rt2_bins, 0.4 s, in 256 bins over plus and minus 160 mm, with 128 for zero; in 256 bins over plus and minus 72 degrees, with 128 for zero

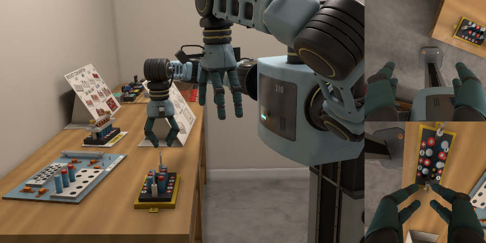R 376 -237 1006, 1 0 -100, 99 -13 1, 23, tips 19 -20 131, 19 20 132, -19 17 130, -19 -17 130. L 309 103 1187, 0 0 -100, 0 -100 0, 112, tips 19 66 131, 19 -66 131, -19 -66 131, -19 66 131. Base. Camera 586 878 1390, -23 -93 -28, -97 26 -5

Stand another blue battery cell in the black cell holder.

0 118 98 125 128 129 108 202 128 128 128 128 128 127 128 129 129 128 127 129 127 127 128 128 128 128 0 128 128 128 128 128 128 128 128 128 128 128 128 128 128 128
